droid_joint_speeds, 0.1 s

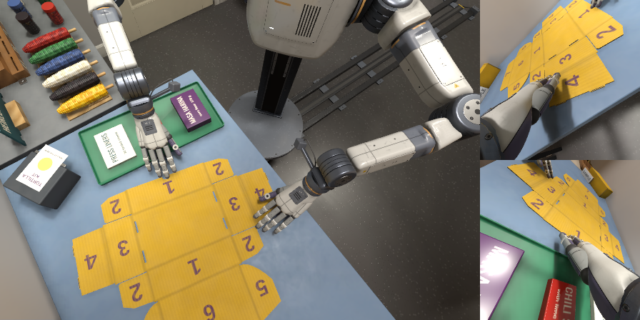R joints 65 73 -78 113 75 -49 7, 500 -296 795, -5 -4 -100, 82 57 -7, 30, tips 56 104 75, 27 143 97, 1 154 101, -18 145 98, -40 122 85. L joints 81 43 -93 100 69 -51 23, 574 113 795, -5 5 -100, -76 65 7, 30, tips 55 -104 75, 27 -143 98, 1 -154 101, -17 -145 97, -40 -122 85. Torso joints 587. Base. Camera 766 -9 1537, -36 -5 -93, -26 96 5

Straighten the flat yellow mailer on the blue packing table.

[-0.02, 0.03, 0.00, 0.19, 0.14, -0.01, -0.33, 0.71, 0.000, 0.000, 0.000, 0.000, 0.007, -0.011, 0.009, -0.014, 0.005, 0.000, 0.000, 0.000, 0.000, 0.000, 0.000, -0.01, 0.13, 0.02, 0.02, 0.02, 0.01, -0.04, 0.71, 0.000, 0.000, 0.000, -0.008, 0.007, 0.017, 0.008, 0.010, 0.002, 0.000, 0.000, 0.000, 0.000, 0.000, 0.000, 0.000, 0.000, 0.000, 0.00]
